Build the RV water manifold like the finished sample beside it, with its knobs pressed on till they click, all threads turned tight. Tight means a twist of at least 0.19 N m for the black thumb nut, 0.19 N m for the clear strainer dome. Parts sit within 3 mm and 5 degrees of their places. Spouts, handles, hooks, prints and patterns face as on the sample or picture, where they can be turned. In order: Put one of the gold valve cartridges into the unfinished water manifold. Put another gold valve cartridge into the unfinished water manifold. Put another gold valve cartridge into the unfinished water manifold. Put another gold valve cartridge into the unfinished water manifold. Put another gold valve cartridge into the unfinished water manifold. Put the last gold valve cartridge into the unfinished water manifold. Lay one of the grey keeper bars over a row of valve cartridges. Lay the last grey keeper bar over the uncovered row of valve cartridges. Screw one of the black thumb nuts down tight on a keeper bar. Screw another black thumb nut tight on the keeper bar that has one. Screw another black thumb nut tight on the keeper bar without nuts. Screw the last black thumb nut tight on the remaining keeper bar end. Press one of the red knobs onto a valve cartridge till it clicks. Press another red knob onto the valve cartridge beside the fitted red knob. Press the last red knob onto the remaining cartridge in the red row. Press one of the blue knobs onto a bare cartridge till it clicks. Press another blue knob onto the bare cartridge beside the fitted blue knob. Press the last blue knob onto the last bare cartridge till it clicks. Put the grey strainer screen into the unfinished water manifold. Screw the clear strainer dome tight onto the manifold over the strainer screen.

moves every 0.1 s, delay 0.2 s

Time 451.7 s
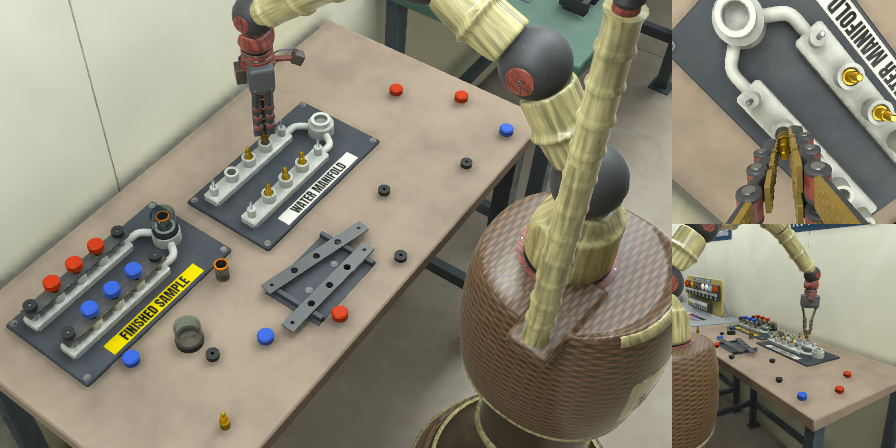C550 R458835596500600500524500403010e532708545

hold
R502498501
R503498502
hold
hold
hold
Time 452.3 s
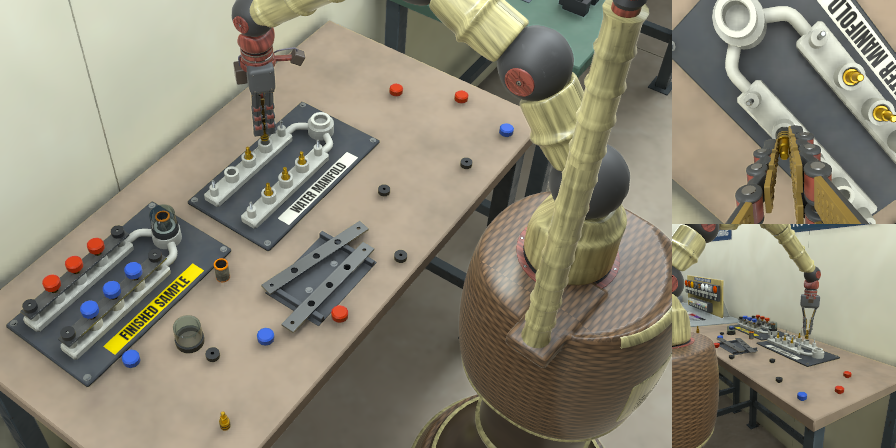C550 R458835596500600500524500403010e532708546

R502504500
R501509500
R501513500
R501513500
R503516500
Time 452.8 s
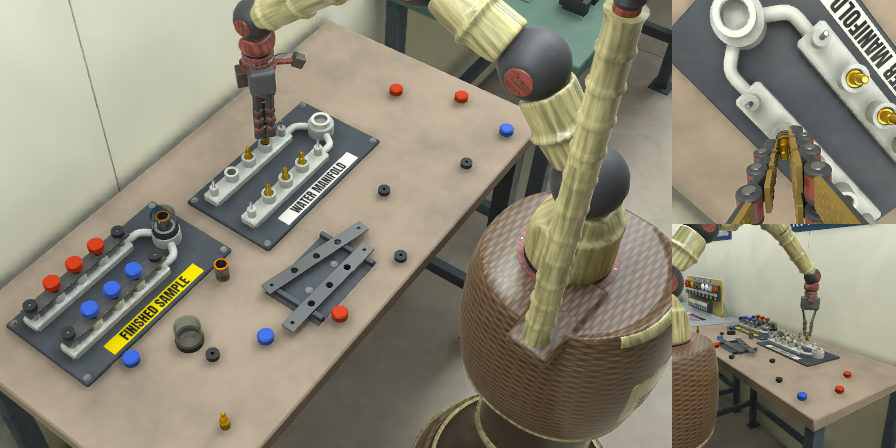C550 R458838596500600500524500403010e532709546

R503519500
R503521500
R503521499
hold
R503516499
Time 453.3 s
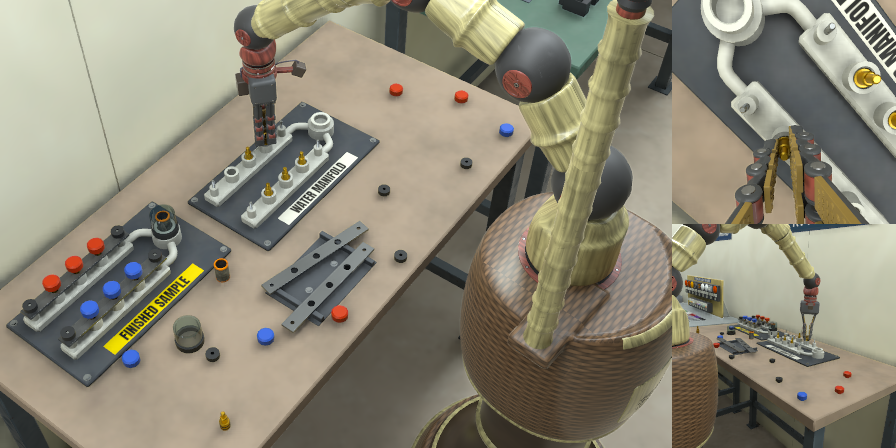C550 R458843596499600500524500403010e530712547

hold
hold
R503507500
R503502500500500500516
R503500500
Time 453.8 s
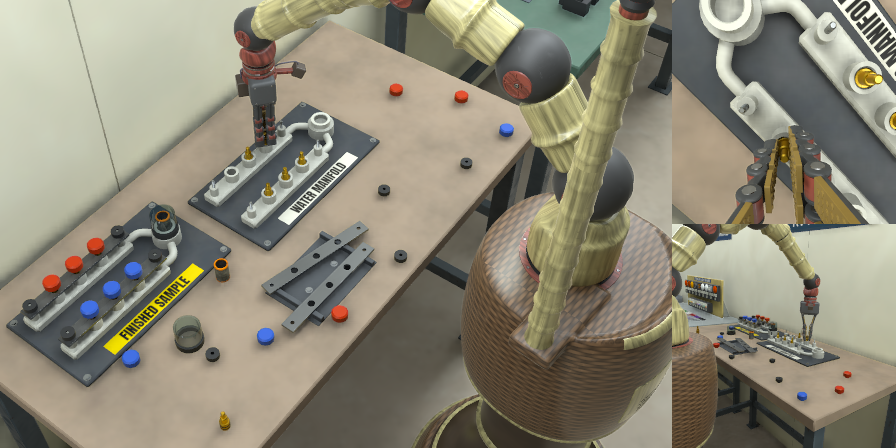C550 R458844596500600500524500403010e529713548

hold
hold
R503500499
hold
hold
